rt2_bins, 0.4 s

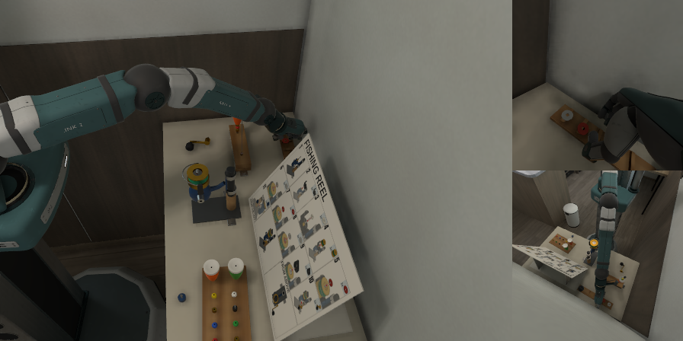R 726 379 44, -5 27 -96, 99 12 -2, 17, tips 17 24 107, 17 70 107, 6 43 74. Base. Camera 527 -512 973, 7 63 -77, 100 -7 4

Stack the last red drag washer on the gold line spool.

0 127 130 125 129 128 128 210 128 128 128 128 128 128 128 128 128 128 128 128
